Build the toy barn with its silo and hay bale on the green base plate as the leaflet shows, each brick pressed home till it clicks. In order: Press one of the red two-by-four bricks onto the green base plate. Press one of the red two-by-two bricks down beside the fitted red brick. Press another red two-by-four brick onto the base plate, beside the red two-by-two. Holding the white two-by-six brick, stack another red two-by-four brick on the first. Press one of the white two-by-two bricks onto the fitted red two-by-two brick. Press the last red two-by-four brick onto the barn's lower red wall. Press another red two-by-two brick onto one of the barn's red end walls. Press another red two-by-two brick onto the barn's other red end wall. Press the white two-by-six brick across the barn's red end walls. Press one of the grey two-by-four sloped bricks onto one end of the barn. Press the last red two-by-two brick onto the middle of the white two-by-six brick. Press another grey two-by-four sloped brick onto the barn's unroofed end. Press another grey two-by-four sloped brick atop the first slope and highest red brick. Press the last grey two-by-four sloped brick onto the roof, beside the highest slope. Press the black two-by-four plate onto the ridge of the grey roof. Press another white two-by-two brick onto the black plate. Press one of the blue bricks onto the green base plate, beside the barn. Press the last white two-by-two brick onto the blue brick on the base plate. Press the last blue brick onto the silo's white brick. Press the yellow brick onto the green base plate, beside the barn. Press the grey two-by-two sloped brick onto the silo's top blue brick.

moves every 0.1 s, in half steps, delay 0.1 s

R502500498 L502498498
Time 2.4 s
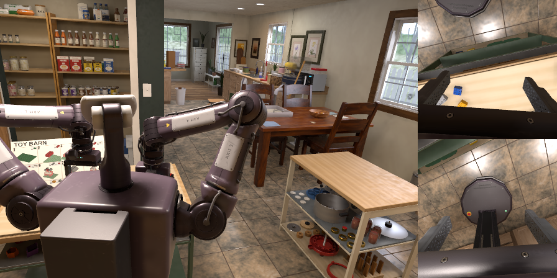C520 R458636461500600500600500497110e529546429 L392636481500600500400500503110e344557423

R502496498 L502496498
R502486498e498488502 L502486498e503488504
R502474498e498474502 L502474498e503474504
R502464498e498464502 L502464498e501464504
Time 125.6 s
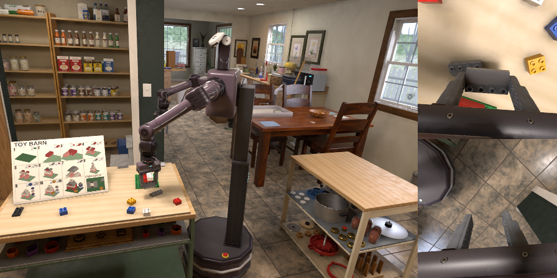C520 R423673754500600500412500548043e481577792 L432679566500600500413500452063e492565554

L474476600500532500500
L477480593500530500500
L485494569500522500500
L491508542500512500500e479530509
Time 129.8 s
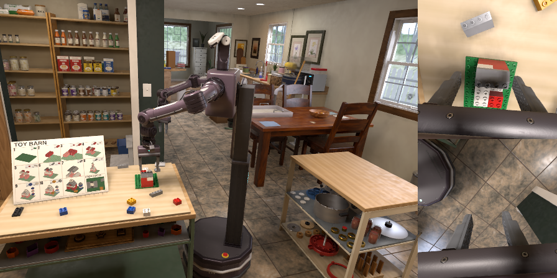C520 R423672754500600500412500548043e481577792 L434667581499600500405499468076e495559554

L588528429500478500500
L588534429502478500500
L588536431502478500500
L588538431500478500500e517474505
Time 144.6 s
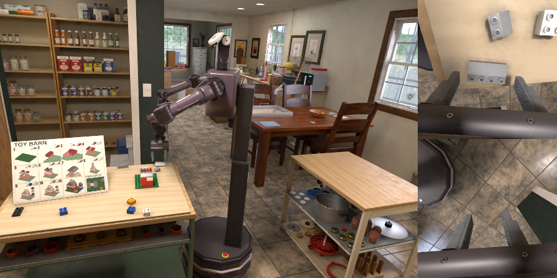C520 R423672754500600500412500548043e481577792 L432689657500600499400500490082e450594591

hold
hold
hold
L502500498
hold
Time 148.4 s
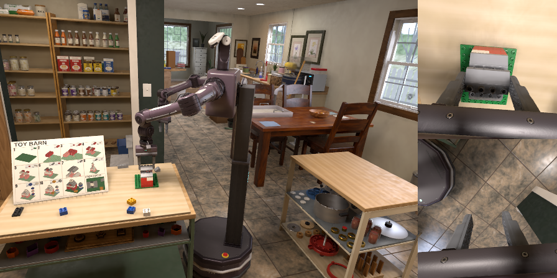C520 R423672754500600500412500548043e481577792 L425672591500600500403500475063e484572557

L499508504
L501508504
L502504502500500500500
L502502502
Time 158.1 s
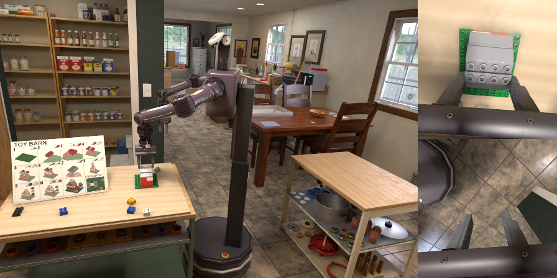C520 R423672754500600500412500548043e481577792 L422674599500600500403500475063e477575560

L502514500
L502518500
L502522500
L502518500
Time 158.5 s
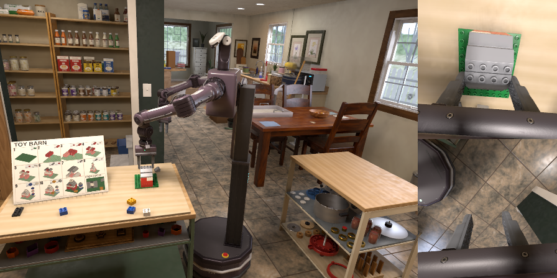C520 R423672754500600500412500548043e481577792 L422675599500600500403500475063e477575560

hold
hold
L502510500
L502502500500500500514
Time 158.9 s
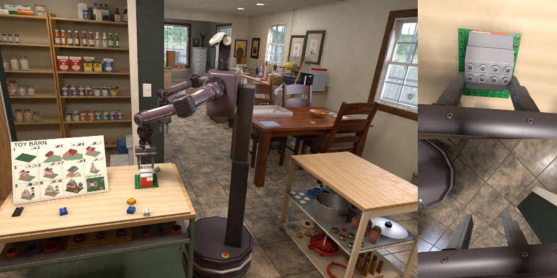C520 R423673754500600500412500548043e481577792 L422675599500600500403500475063e477575560

L502500500
hold
hold
hold
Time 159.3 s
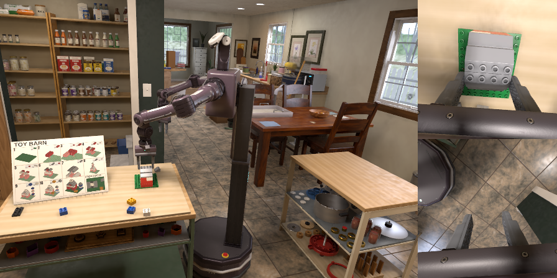C520 R423673754500600500412500548043e481577792 L422675599500600500403500475077e477575560

hold
L502492502
L504470501
L510446500
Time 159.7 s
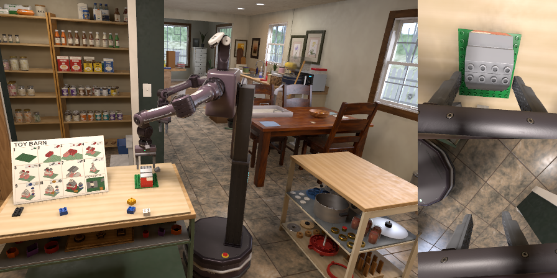C520 R423672754500600500412500548043e481577792 L422673599500600500403500475077e478574560

L545440491
L582452480
L603486473
L603520473
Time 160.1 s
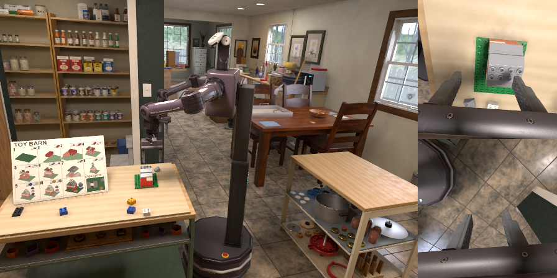C520 R423672754500600500412500548043e481577792 L437664595500600500403500474077e492567554

L572538482
L533542493
L510528498
hold
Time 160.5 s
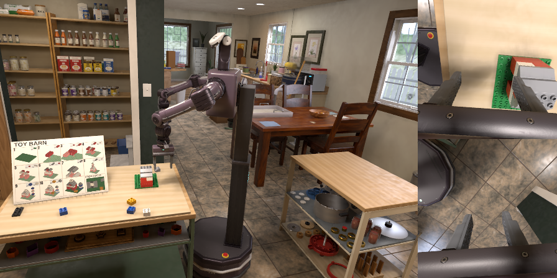C520 R423672754500600500412500548043e481577792 L447672592500600500403500475077e497564553

hold
hold
hold
hold
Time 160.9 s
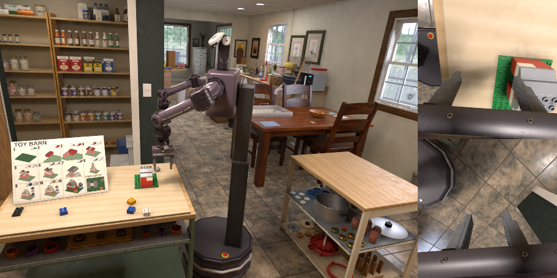C520 R423672754500600500412500548043e481577792 L447672592500600500403500475077e498564553

hold
L500500502
hold
hold
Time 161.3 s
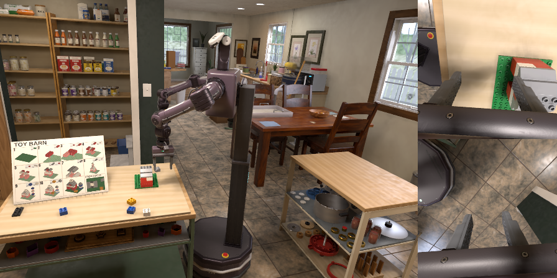C520 R423673754500600500412500548043e481577792 L447672592500600500403500475077e497564553

hold
L502498502 B499501499
B496503495
B492506490
B487510486
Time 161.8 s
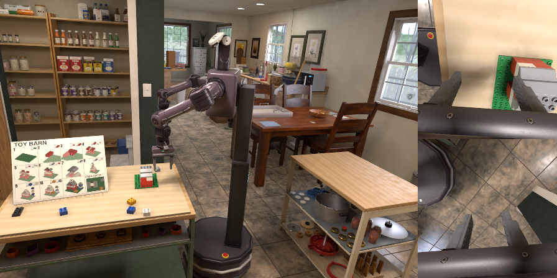C520 R424673754500600500413500549043e484577791 L447672593500600500403500476077e497564552

B483513481
B479516476
B475520472
B471523467
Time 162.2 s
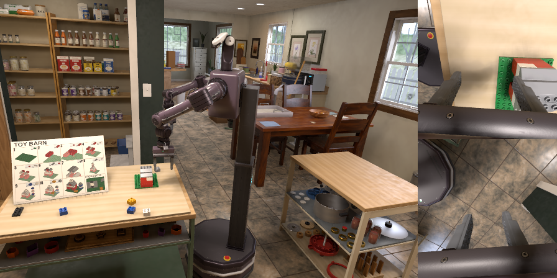C520 R437672754500600500416500554043e500577786 L448672591500600500402500482077e496564547

B468525463
B465528459
B462532456
B458534452
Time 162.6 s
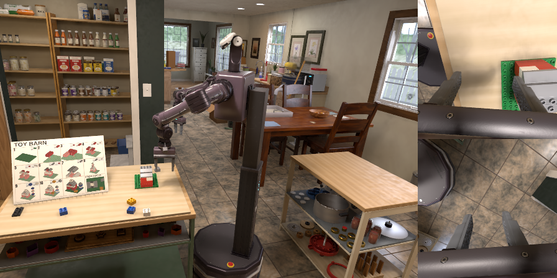C520 R458673750500600500423500564043e526577774 L450672587500600500400500494077e491564537

B456536449
B454538446
B452540443
B450542441
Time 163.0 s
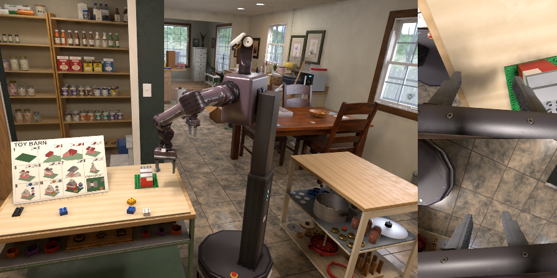C520 R487672742500600500435500576043e558577754 L452672582500600500401500510077e485564526

B448544439
B446545438
B446545437
B446546435
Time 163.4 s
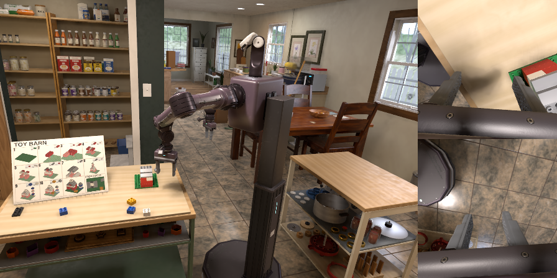C520 R518673725500600500450500587043e590577723 L453672575500600500404500529077e474564514

B445546435
B445546435
B445546435
B446546436
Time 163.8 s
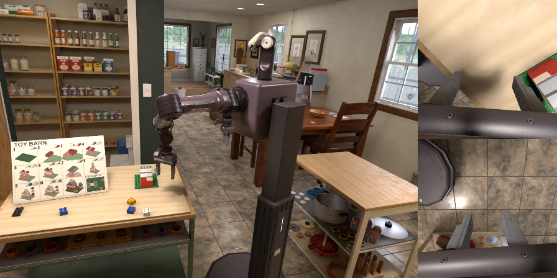C520 R547673703500600500469500595043e617577686 L453672569500600500412500548077e461565505

B447545437
B448544439
B449542441
B451541443
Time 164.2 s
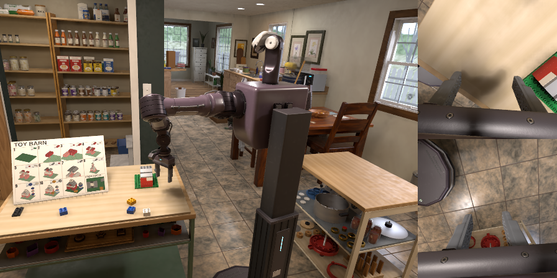C520 R569672675500600500488500599043e635577646 L451672562500600500423500564077e447565498

B453539444
B455537447
B458534451
B461532454
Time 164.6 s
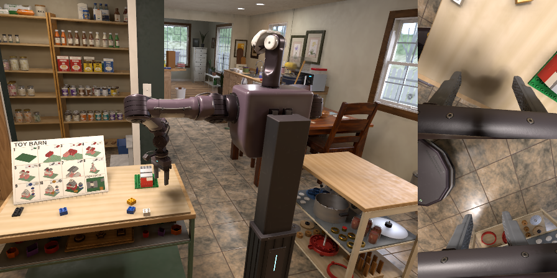C520 R584672649500600500505500600043e644577609 L449672557500600500435500576077e434565494

B464529458
B466527462
B470524466
B474520470
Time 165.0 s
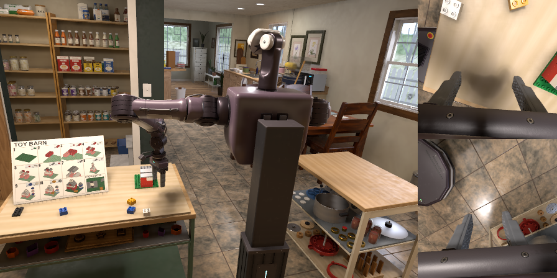C520 R592672627500600500518500598043e647577582 L447672553500600500445500584077e425565493

B478517475
B482514479
B486511484
B490508489
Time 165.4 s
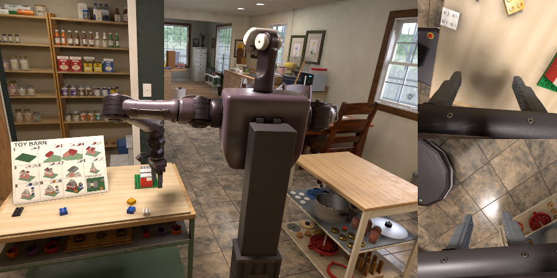C520 R596672614500600500525500597043e647577566 L445672551500600500452500587077e419565493

B494504494
hold
hold
hold
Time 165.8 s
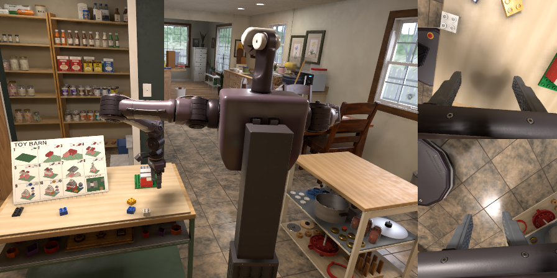C520 R597672611500600500526500596043e647577564 L445672551500600500453500588077e418565493

hold
hold
hold
L502498498 B498503499
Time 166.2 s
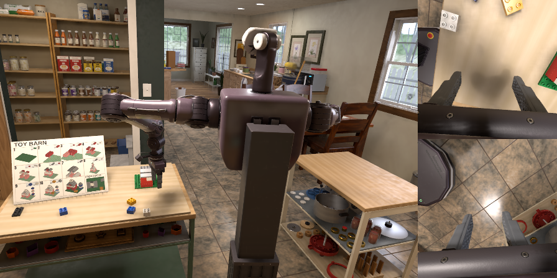C520 R597672611500600500526500596043e647577564 L445672551500600500453500588077e419564493

B495509496
B491517493
B487525490
B483532487
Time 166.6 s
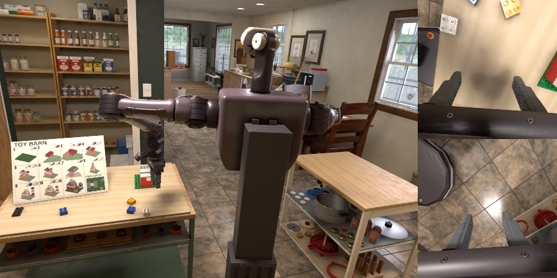C520 R595673608500600500528500596043e642577558 L442672550500600500454500589077e412564491

B480539485
B477544483
B475549481
B473552479
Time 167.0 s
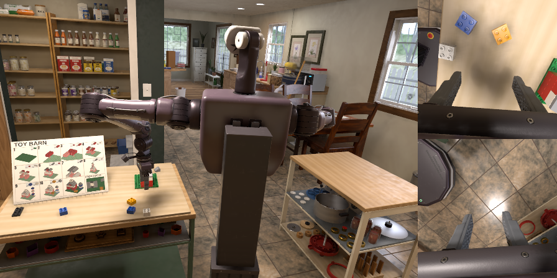C520 R582672595500600500533500595043e627577543 L427672545500600500459500591077e394564488

B471555477
B470558477
B470559477
B470559477
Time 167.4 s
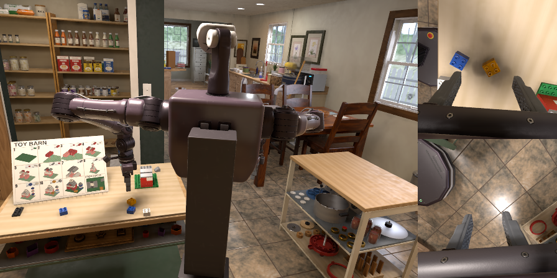C520 R565673579500600500539500592043e605577523 L407672540500600500465500594077e369564486

B470558477
B472555477
B473552479
B475548481
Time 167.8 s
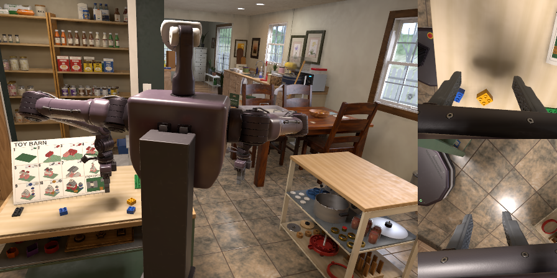C520 R546672564500600500546500589043e583577506 L385672536500600500472500596077e345565485

B478543483
B481537485
B483531487
B487524490
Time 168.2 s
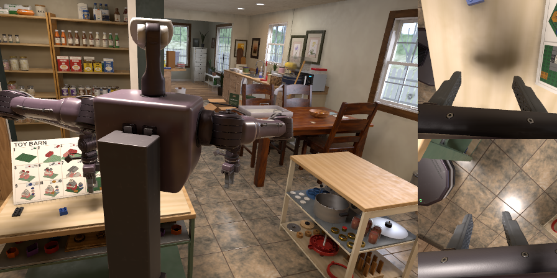C520 R532672554500600500550500587043e568577495 L370672535500600500477500597077e329565486

B491517493
B495509497
hold
hold
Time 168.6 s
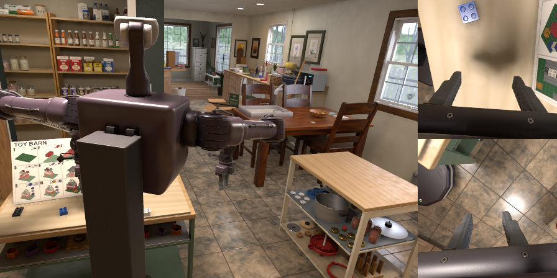C520 R527672551500600500552500586043e563577492 L365672534500600500479500598077e324565486

hold
hold
hold
L474504490500514500474
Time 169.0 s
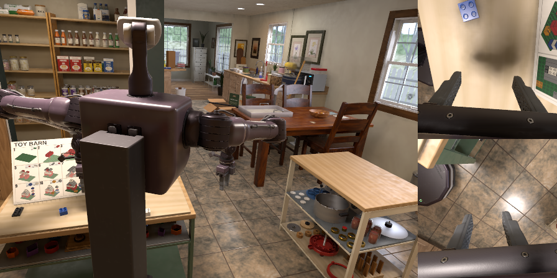C520 R528673551500600500552500586043e563577492 L366672534500600500479500598077e324564485

L451510486500530500500
R504500497 L424514480500546500500
R504500497 L404518473500560500500
L394520469502564500500
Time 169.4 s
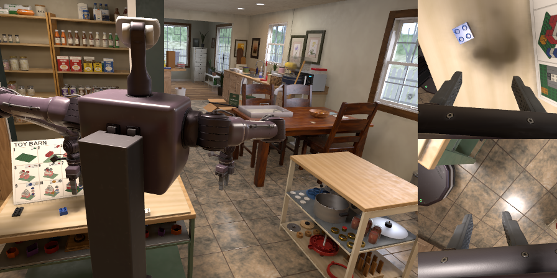C520 R528673551500600500552500586043e563577492 L352675531500600499506501600060e323559478

L390522470502566500500
L390522470500568500500
L390520472500570500500
L390522472502568500500e500500500
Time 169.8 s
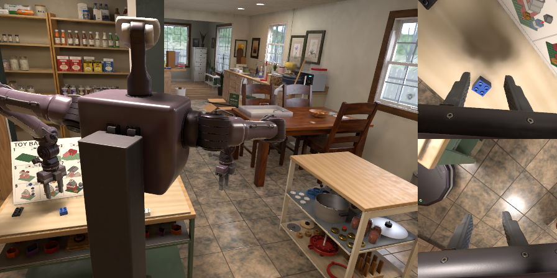C520 R528672551500600500552500586043e563577492 L327680525500600499555500584051e324554475

L390522472502568502500
L394522471502566502500
L404524471500560500500
L432526481500544500500
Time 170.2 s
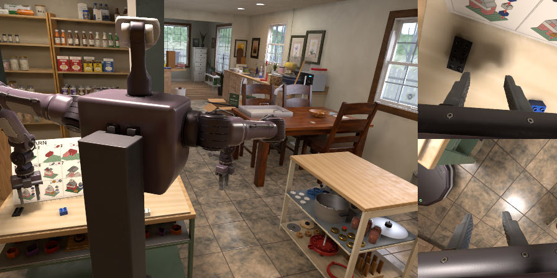C520 R528673551500600500552500586043e563577492 L303686519500600500589500546051e324556478

L462526490500526502500
L485516492500512502500
L497502496
hold
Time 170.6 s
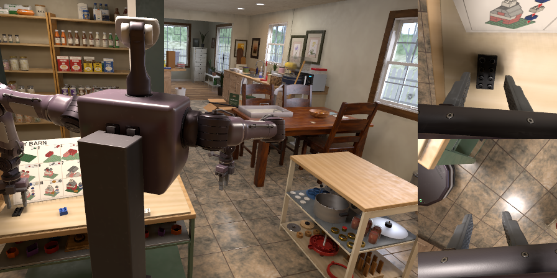C520 R528673551500600500552500586043e563577492 L295690517500600499595500530051e324559481

hold
L500516498
L500532498502498500500
L502532498
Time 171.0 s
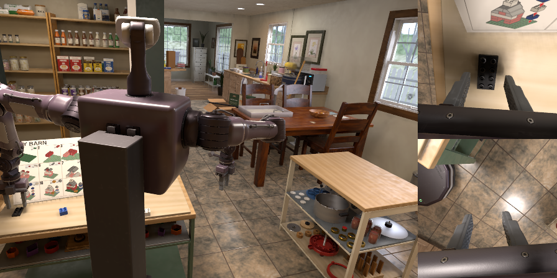C520 R528673551500600500552500586043e563577492 L295693517500600500595500530051e324562483

L502522498500500500460
L501510496500500500460
L504502497500500500460
L502498498500500502460
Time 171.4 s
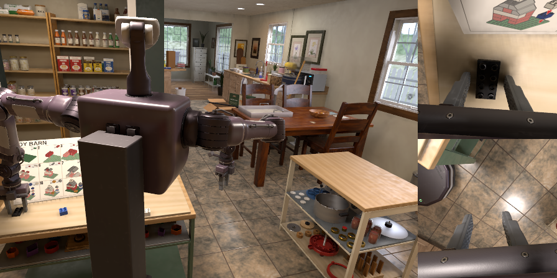C520 R528673551500600500552500586043e563577492 L295697517500600500595500531040e324564485

L502498498500500500467
L500498498500500500500
L502494498
L502472500
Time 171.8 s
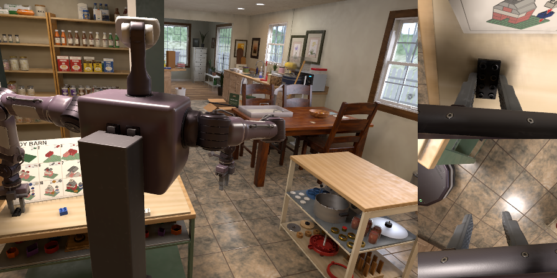C520 R528673551500600500552500586043e563577492 L295697517500600500595500531031e324564484

L511450504502496500500
L544446521500486500500
L578452544500474500500
L597464557500468500500
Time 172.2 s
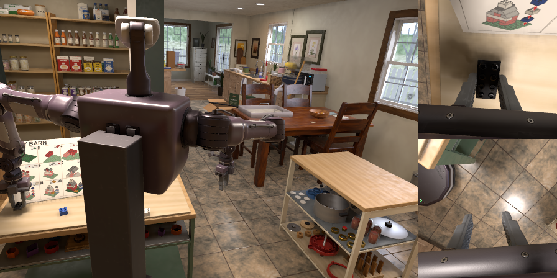C520 R528672551500600500552500586043e563577492 L301688520500600500593500538031e324557479

L601474560500466500500
L603480560500466500500
L603480560500466498500
L603480560500466498500
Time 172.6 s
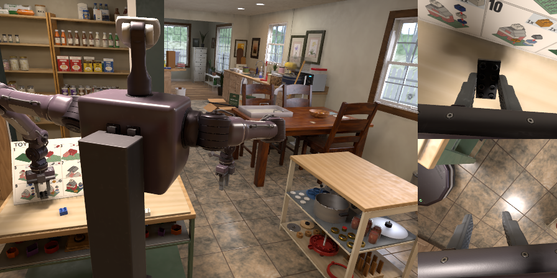C520 R528673551500600500552500586043e563577492 L324682534500600500579500561031e324560482

L603480560500466500500
L605480560500464500500
L605480560500464500500
L603482560500466500500
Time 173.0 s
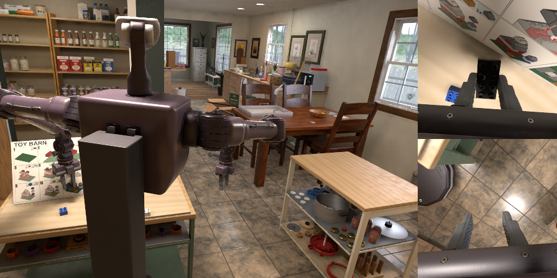C520 R528673551500600500552500586043e563577492 L347678548500600500560500580031e326568491

L603482560500466500500
L603480560500466500500e539544579
L603480560500464500500e548536583
L603480560500464500500
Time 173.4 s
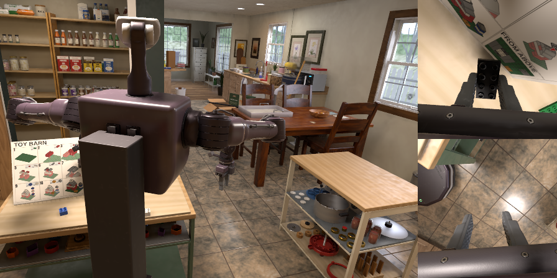C520 R528673551500600500552500586043e563577492 L370674563500600500537500593031e333577507

L603480558500466500500
L605480558500466500500e574520583
L605480558500466500500e583496586
L605480560500466500500e593476586
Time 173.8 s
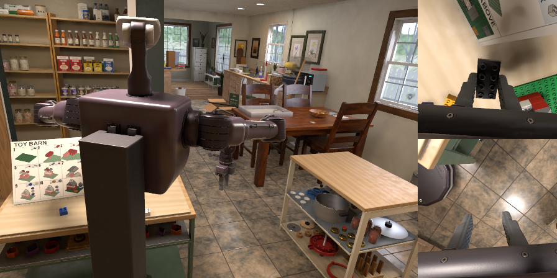C520 R528673551500600500552500586043e563577492 L393670577500600500511500599031e349580525

L603480560500464500500e602466580
L599482559502466500500e604474566
L592486554502468500500e606486553
L569500535500476500500e589492536
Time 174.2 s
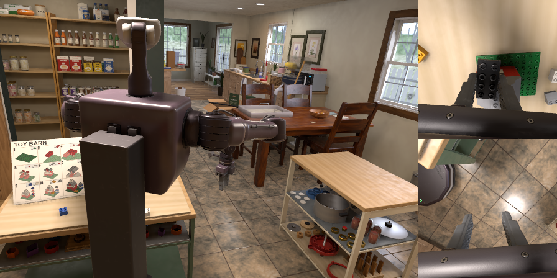C520 R528673551500600500552500586043e563577492 L415667591500600500484500599031e370575540

L542510521502486500500e565496524
L518508509502494500500
L502502500
hold
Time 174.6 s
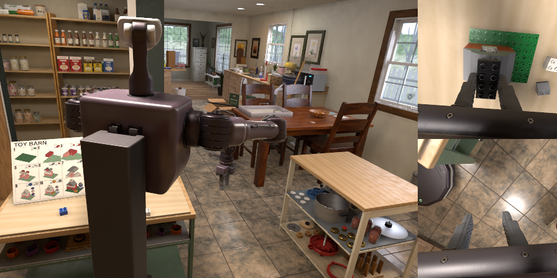C520 R528673551500600500552500586043e564577492 L424668595500600500475500597031e378574542

hold
hold
hold
L500504498
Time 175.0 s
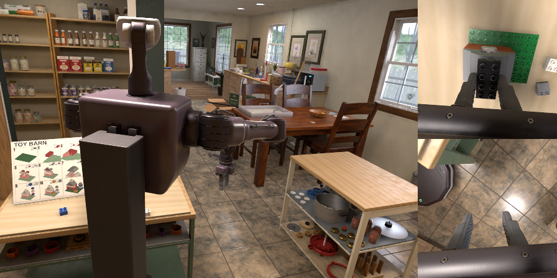C520 R528673551500600500552500586043e563577492 L423668595500600500475500597031e378574542

L498508498500498500500
L498508498
L498506498
L497504496
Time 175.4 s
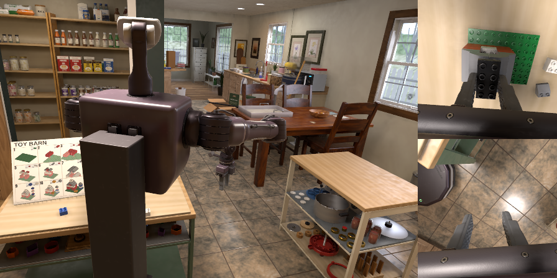C520 R528673551500600500552500586043e563577492 L423670596500600500474500597031e378575542

L499502496
L499504496
L499506496
L499510496
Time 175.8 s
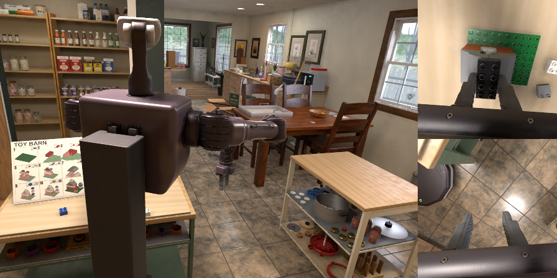C520 R528673551500600500552500586043e563577492 L423671596500600500474500597031e379575542

L499516496
L499524496
L497530496
L497532496
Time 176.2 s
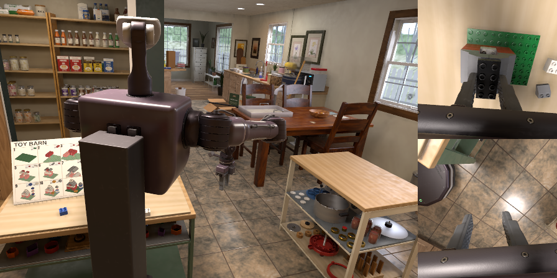C520 R528672551500600500552500586043e563577492 L423671596500600501474499597031e380576542

hold
hold
L497518496
L497504496
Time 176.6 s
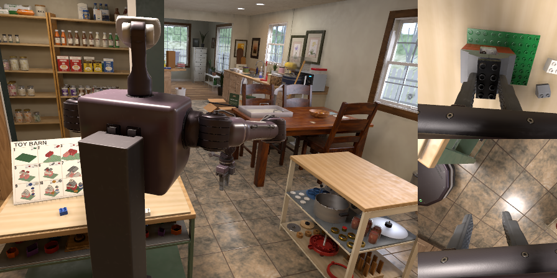C520 R528673551500600500552500586043e563577492 L423671596500600501474499597031e380576542

L497492496
L497482496
L499482494
hold
